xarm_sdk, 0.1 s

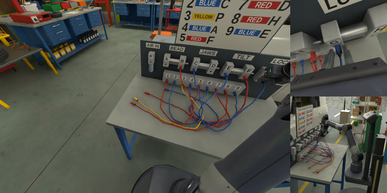R 638 -289 176, 57 -1 -82, -1 -100 0, 27. Base. Camera 18 176 531, 66 20 -73, 29 -96 0
arm.set_servo_cartesian([637.8, -288.9, 175.6, 179.8, -34.8, -0.4])
arm.set_gripper_position(206)
base.move(0.0, 0.0, 0.0)

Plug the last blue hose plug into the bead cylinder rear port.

arm.set_servo_cartesian([626.7, -287.1, 190.0, 179.8, -34.8, -0.3])
